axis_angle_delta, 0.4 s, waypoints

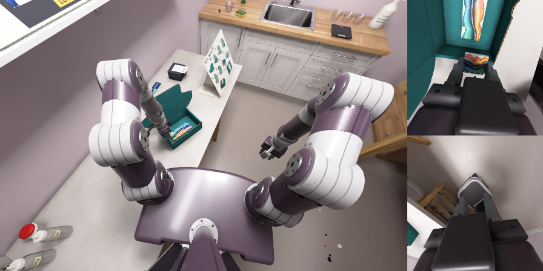R 312 -274 138, 0 0 -100, -54 -84 0, 40. L 359 281 117, -1 0 -100, -66 -75 1, 49. Base. Camera 6 9 846, 46 7 -88, 14 -99 0

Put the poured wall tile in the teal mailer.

right position: 0.0 0.0 0.0; rotation: 1.00 0.08 -0.04 0.1
left position: 8.5 -6.4 -0.1; rotation: -0.51 -0.61 0.60 0.8; gripper: 3.9
base: 0.0 0.0 0.0
